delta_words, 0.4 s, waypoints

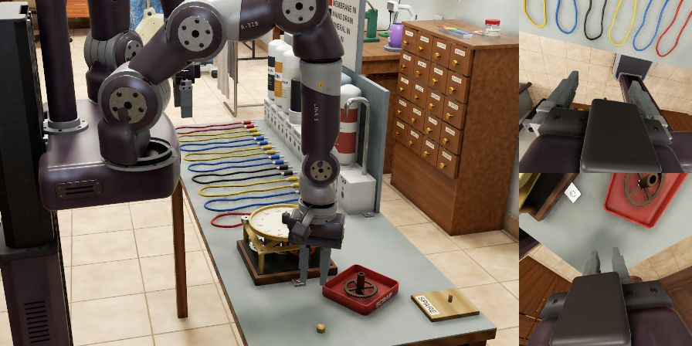R 105 623 1026, -1 100 0, 97 1 -23, 25. L -196 476 1610, 0 100 -1, 29 -1 -96, 94. Base. Camera 711, 0 38 93, 100 -1 0

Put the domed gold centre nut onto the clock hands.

R right 12 down 29 near 51 ccw 27 L near 1 B500500500
